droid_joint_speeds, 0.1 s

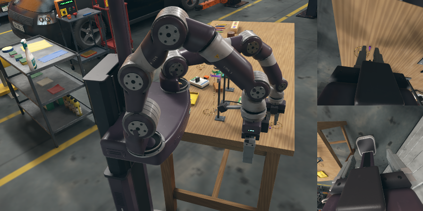R joints -8 3 25 107 0 46 8, 389 -141 352, 0 0 -100, 0 -100 0, 94. L joints 26 77 -3 76 1 30 -119, 494 399 56, 0 -1 -100, -100 4 0, 24. Torso joints 883. Base. Camera 376 -827 978, -30 77 -56, 95 31 -9

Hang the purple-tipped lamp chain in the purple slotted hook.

[0.00, 0.01, 0.00, -0.01, 0.00, 0.00, 0.00, 0.00, 0.00, 0.01, 0.00, -0.01, 0.00, 0.01, 0.00, 0.74, 0.000, 0.000, 0.000, 0.00]
